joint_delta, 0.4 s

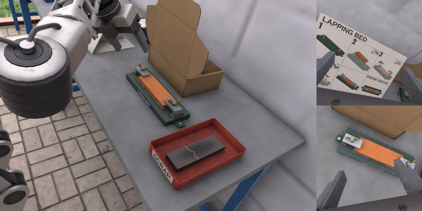R joints 73 58 -67 117 -122 84 23, 503 -246 1025, 54 -2 -84, 44 -84 31, 80. L joints 17 74 20 135 69 -68 -129, 439 305 1221, 91 -21 -37, -9 -95 32, 110. Torso joints 437. Camera 174 -745 1335, 52 55 -65, 80 -59 14

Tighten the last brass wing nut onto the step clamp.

done
